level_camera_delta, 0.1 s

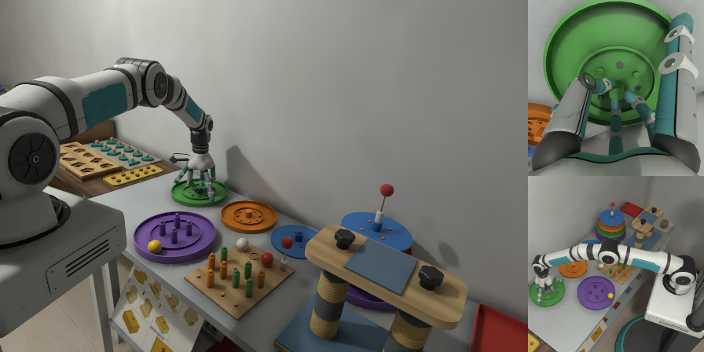R -195 555 1091, 0 100 0, 61 0 79, 18, tips 0 -16 145, 100 -33 140, 10 15 146, -10 14 145, -100 -32 140. Base. Camera 583, 4 40 91, 100 -9 0

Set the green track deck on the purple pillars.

R501499501500500500486t500522485i499500501m487483487r512484488l500500500
